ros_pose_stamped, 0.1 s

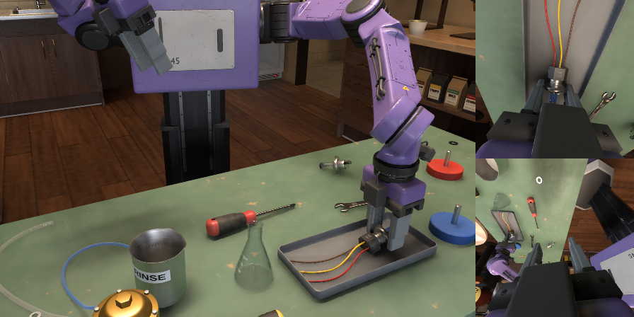R 470 -94 1154, -13 39 -91, -86 -51 -9, 54. L 641 289 878, -2 6 -100, -96 -27 1, 41. Base. Camera 1172 -60 1306, -89 14 -44, 16 99 0
right_pose: {position: {x: 0.4697, y: -0.0942, z: 1.1540}, orientation: {x: -0.854, y: 0.477, z: 0.154, w: 0.140}}
right_gripper: {position: 0.0541}
left_pose: {position: {x: 0.6413, y: 0.2894, z: 0.8780}, orientation: {x: -0.797, y: 0.604, z: 0.026, w: 0.015}}
left_gripper: {position: 0.0414}
base: {forward: 0.0000, left: 0.0000, turn_left: 0.000}

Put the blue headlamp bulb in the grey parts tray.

right_pose: {position: {x: 0.4702, y: -0.0940, z: 1.1540}, orientation: {x: -0.854, y: 0.477, z: 0.154, w: 0.140}}
left_pose: {position: {x: 0.6417, y: 0.2903, z: 0.8769}, orientation: {x: -0.797, y: 0.604, z: 0.027, w: 0.015}}
left_gripper: {position: 0.0597}
